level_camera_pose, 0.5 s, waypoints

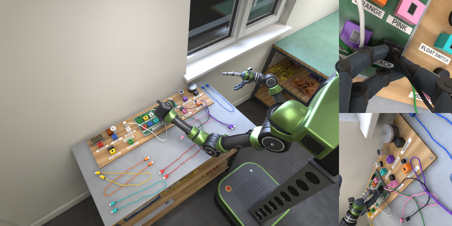R 386 971 1000, -70 62 36, 63 77 -10, 126, tips 0 -75 145, 12 74 146, -12 74 146. L -27 1128 866, -5 94 34, 54 -26 80, 0, tips 0 6 143, 12 -15 147, -12 6 142. Base. Camera 1995, -1 79 61, 100 2 0
R597743500430562536563577490126t500500500i500500500m500500500 L493782467495594534554474580000t500500500i500500500m500500500 B500500500

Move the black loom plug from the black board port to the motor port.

Rm500499500 L493781466492594532554477581000t500469477i500532483m500519486
